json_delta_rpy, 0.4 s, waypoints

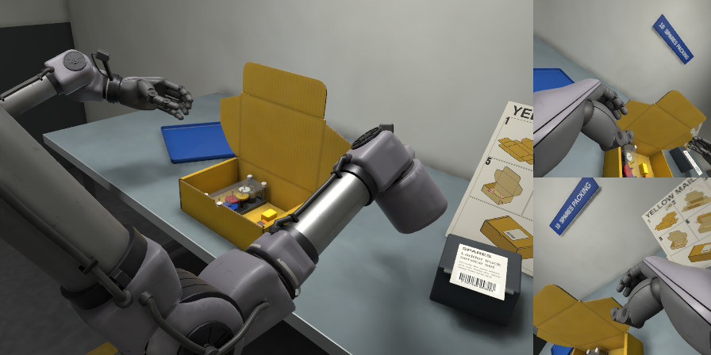R 646 -212 1007, 23 94 -27, 97 -25 -3, 29, tips 15 25 124, 22 69 125, 5 69 125, -13 69 122, -33 70 110. L 573 213 1006, 23 -94 -26, -97 -25 3, 29, tips 15 -25 124, 22 -69 125, 5 -69 125, -13 -69 121, -33 -70 109. Base. Camera 31 -562 1317, 65 60 -47, 69 -72 4

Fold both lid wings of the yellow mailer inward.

{"right": {"position": {"x": 5.5, "y": 5.0, "z": -2.5}, "rotation": {"roll": 0.0, "pitch": -0.8, "yaw": -0.5}, "grip": 0.31, "thumb": {"thumb_x": 0.1, "thumb_y": -0.3, "thumb_z": 0.1}, "index": {"index_x": -0.1, "index_y": 0.2, "index_z": 0.1}, "middle": {"middle_x": 0.0, "middle_y": -0.1, "middle_z": 0.0}, "ring": {"ring_x": -0.2, "ring_y": -1.1, "ring_z": 0.0}, "little": {"little_x": 0.3, "little_y": -1.0, "little_z": 0.0}}, "left": {"position": {"x": 76.1, "y": -13.7, "z": -2.2}, "rotation": {"roll": 0.1, "pitch": -0.6, "yaw": 0.8}, "thumb": {"thumb_x": 0.2, "thumb_y": 0.2, "thumb_z": 0.0}, "index": {"index_x": 0.3, "index_y": 0.0, "index_z": 0.0}, "middle": {"middle_x": 0.0, "middle_y": 1.0, "middle_z": 0.0}, "ring": {"ring_x": -0.3, "ring_y": 0.0, "ring_z": 0.0}, "little": {"little_x": 0.2, "little_y": 1.0, "little_z": 0.0}}, "base": {"forward": 0.1, "left": -0.1, "turn_left": 0.0}}
